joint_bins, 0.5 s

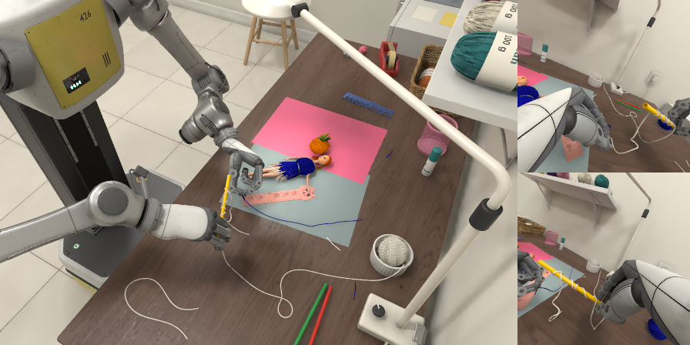R joints 44 71 -63 127 18 -39 82, 620 -187 128, 24 34 -91, 92 23 33, 3, tips 17 41 134, 25 60 135, 7 61 135, -11 56 132. L joints 22 22 -50 117 -9 -57 112, 593 -37 72, 30 -80 -52, -94 -34 -1, 0, tips 19 -46 122, 20 -56 122, 7 -48 68, -11 -47 60. Torso joints 625. Camera 904 -530 833, -31 58 -76, 88 48 0

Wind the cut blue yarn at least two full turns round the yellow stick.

128 128 128 128 128 128 128 0 128 128 128 128 128 128 128 128 128 128 128 128 121 100 103 157 97 81 128 0 128 128 128 128 128 128 128 128 128 128 128 128 128
